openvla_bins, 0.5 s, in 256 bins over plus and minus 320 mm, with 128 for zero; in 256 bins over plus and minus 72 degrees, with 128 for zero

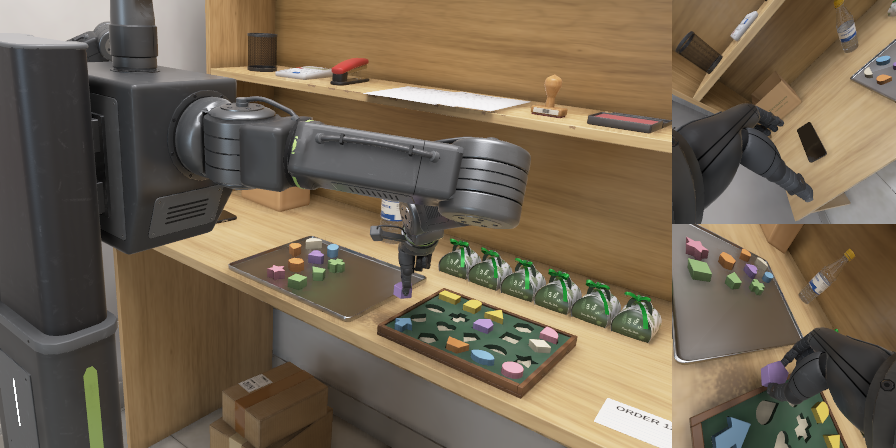R 129 113 1165, -5 94 33, 4 -33 94, 16, tips 13 19 104, 12 58 105, 5 37 55, -8 35 49, -18 35 45. L -403 -233 1427, -5 94 33, -66 22 -72, 81, tips 13 10 103, 18 -89 104, 3 -90 105, -11 -90 102, -24 -88 86. Base. Camera 552, 5 -94 -33

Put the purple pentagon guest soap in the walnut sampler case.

138 144 101 130 108 121 4 128 128 128 128 128 128 128 128 128 128 128 128 128 128 128 128 128 128 128 128 128 255 128 128 128 128 128 128 128 128 128 128 128 128 128 128 128 128 128 128
